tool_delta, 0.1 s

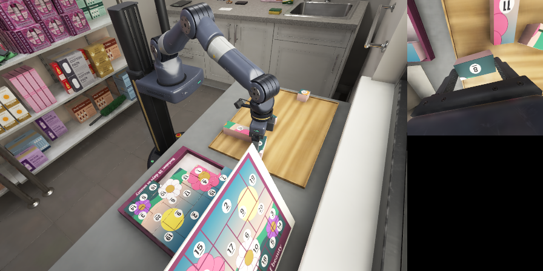R 139 576 542, 0 100 0, 39 0 92, 86. Base. Camera 653, -7 69 72, 99 10 0

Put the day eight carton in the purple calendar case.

R512490471500500501490 B500500500
